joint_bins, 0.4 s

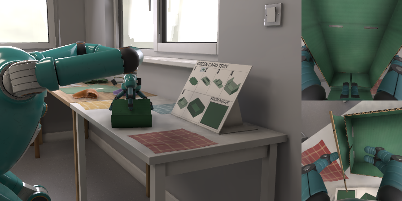R joints 130 36 -78 82 100 -103 4, 518 -11 78, -7 -19 -98, 31 93 -21, 56, tips 0 -37 135, 12 36 136, -12 36 136. L joints 130 62 -91 91 -70 77 36, 563 125 47, -6 -13 -99, 95 -32 -1, 126, tips 0 96 131, 12 -96 133, -12 -93 135. Torso joints 274. Base. Camera 65 -1405 365, 36 92 -17, 93 -36 -1

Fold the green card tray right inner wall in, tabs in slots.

128 130 129 130 129 129 128 110 128 130 127 128 126 126 128 126 126 128 128 128 128 128 128 128 255 128 128 128 128 128 128 128 128 128 128 128 128 128
